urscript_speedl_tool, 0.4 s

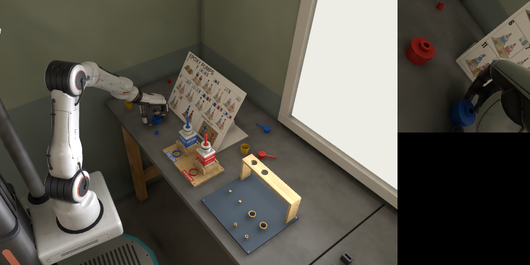R -209 1112 1282, 16 98 -12, 72 -3 70, 33, tips 21 29 161, 22 104 162, 9 62 103, -14 57 92, -31 56 81. Base. Camera 1942, -1 68 73, 100 1 0

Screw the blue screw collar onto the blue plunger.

speedl(in_tool([0.009, 0.000, -0.002, 0.03, 0.65, 0.33]), a=5)
rq_move(194)
set_thumb([0.000, 0.000, 0.000])
set_index([0.000, 0.000, 0.000])
set_middle([-0.002, -0.001, 0.001])
set_ring([0.000, 0.000, 0.000])
set_little([0.002, 0.000, 0.005])
set_base([0.000, 0.000, 0.000])
